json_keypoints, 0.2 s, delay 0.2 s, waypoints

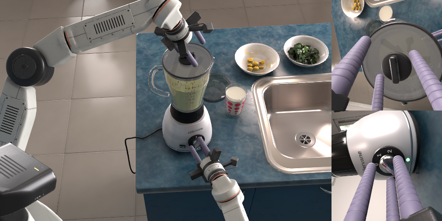R 692 15 983, 45 87 -20, 51 -43 -75, 36. L 766 113 1328, 42 -8 -90, -60 -77 -21, 76. Camera 12 -517 2263, 44 44 -78, 68 -73 -4
{"right": {"points": [637.8, -89.8, 1006.6, 677.4, 26.9, 1003.7, 705.7, 2.8, 961.8]}, "left": {"points": [715.8, 122.5, 1436.4, 737.2, 76.2, 1317.6, 795.2, 150.0, 1338.2]}}

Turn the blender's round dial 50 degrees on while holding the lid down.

{"right": {"points": [632.2, -102.0, 1009.1, 669.0, 16.8, 1009.7, 702.5, -11.2, 961.5]}, "left": {"points": [716.5, 121.6, 1428.4, 737.0, 75.2, 1309.4, 795.4, 149.1, 1329.6]}}
